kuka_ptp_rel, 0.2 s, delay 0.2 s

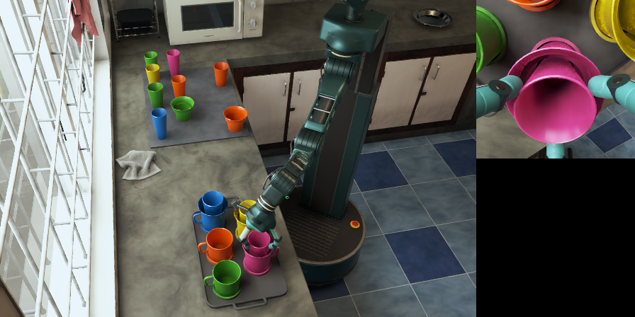R joints -4 65 45 -22 -76 -147, 724 -2 145, 1 -1 -100, -86 51 -1, 69, tips 0 -43 152, 37 21 152, -38 22 152. Torso joints 598. Base. Camera 1561 351 1375, -64 -33 -69, -47 88 1

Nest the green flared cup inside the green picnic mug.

PTP_REL {A1 0.50, A2 1.08, A3 2.05, A4 0.24, A5 -2.93, A6 -1.20}
GRIP(78.8)
SET_thumb({thumb_x 0.0, thumb_y 2.1, thumb_z 0.1})
SET_index({index_x -1.5, index_y -1.2, index_z 0.0})
SET_middle({middle_x 2.6, middle_y -1.2, middle_z 0.0})
